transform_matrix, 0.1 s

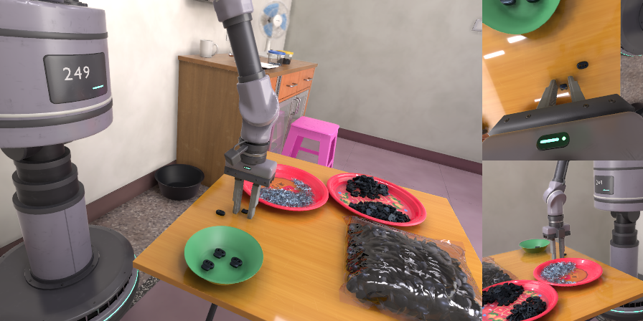R 517 111 12, 0 0 -100, -100 4 0, 28. Camera 668 -460 426, -27 86 -43, 93 35 12
matrix: -0.040 -0.999 0.000 0.517 -0.999 0.040 0.000 0.111 0.000 0.000 -1.000 0.012; gripper: 0.028

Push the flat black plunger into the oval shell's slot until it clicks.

gripper: 0.001
